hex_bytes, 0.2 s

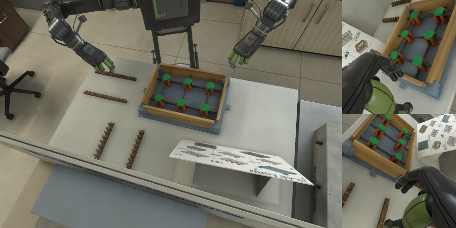R -368 723 605, 0 100 0, 91 0 -42, 60, tips 15 9 125, 24 84 126, 6 84 125, -10 40 66, -21 39 60. L 223 724 598, 1 100 -1, 82 0 57, 49, tips 15 -15 124, 24 -79 125, 6 -78 125, -10 -40 66, -22 -40 60. Base. Camera 916, -8 89 44, 100 9 0

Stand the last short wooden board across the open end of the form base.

done
